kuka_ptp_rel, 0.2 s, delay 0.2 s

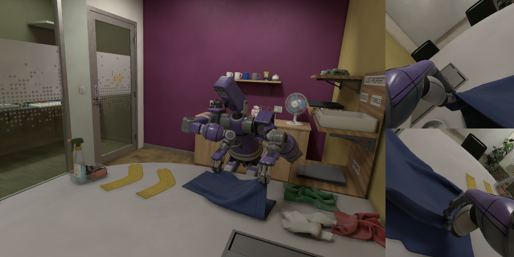R joints 127 12 -98 114 57 -103 121, 477 34 58, 0 0 -100, 94 -35 0, 0, tips 17 45 121, 29 54 124, 3 58 125, -13 52 122. L joints 97 47 -30 81 51 -73 11, 695 347 168, 21 -2 -98, -98 5 -21, 0, tips 15 -40 125, 22 -52 126, 6 -50 126, -13 -47 122. Torso joints 269. Base. Camera 1703 565 617, -84 -49 -22, -51 86 4

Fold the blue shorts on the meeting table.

R: PTP_REL {A1 2.68, A2 1.92, A3 1.45, A4 0.78, A5 1.60, A6 0.43, A7 -3.18}
R: GRIP(0.3)
L: PTP_REL {A1 -0.46, A2 0.03, A3 -0.02, A4 0.06, A5 -0.07, A6 0.32, A7 0.05}
L: GRIP(0.1)
SET_torso({t1 2.8})
